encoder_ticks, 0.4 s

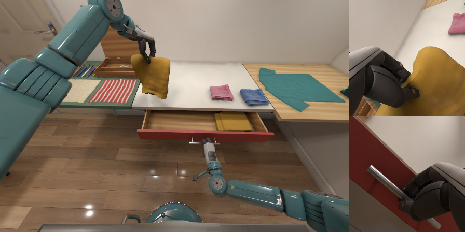R joints 29 38 -83 99 -63 -72 113, 466 -166 25, 70 -2 -72, 72 -2 70, 0, tips 16 47 121, 23 59 124, 5 57 124. L joints 96 16 -54 53 67 -74 -5, 709 112 382, 5 -4 -100, -82 57 -6, 3, tips 18 -39 124, 22 -57 126, 5 -56 125. Torso joints 243. Base. Head 0 50. Camera 174 0 624, 64 0 -77, 0 -100 0
2379,2477,1106,3171,1329,1224,3335,0,16,47,121,23,59,124,5,57,124,3145,2226,1432,2646,2816,1211,1997,3,18,-39,124,22,-57,126,5,-56,125,243,0,0,2048,2047,2617

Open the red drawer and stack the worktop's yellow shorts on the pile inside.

2317,2500,1088,3230,1270,1168,3328,0,20,75,104,19,37,114,5,47,119,3144,2230,1432,2657,2815,1209,2002,0,20,-75,104,19,-31,112,5,-43,119,243,0,0,2048,2047,2617
